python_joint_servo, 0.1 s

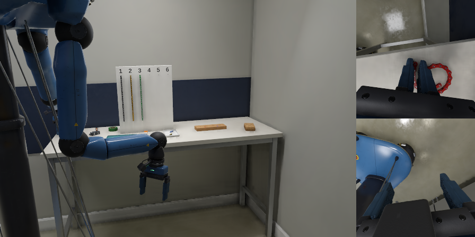R joints 12 -12 99 -2 -96 -36, 318 -274 727, -15 -1 -99, 40 -91 -5, 94. L joints 63 34 52 -7 -82 -112, 311 722 795, -9 10 -99, 77 64 0, 13. Torso joints 697. Base. Camera -299 -1099 1283, 66 71 -23, 73 -68 -2
right.servo_j([0.204, -0.209, 1.736, -0.039, -1.672, -0.622])
right.gripper.move(0.094)
left.servo_j([1.092, 0.585, 0.903, -0.127, -1.436, -1.949])
left.gripper.move(0.013)
torso.move(0.697)
base.move(0.000, 0.000, 0.000)

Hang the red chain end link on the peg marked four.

left.gripper.move(0.000)
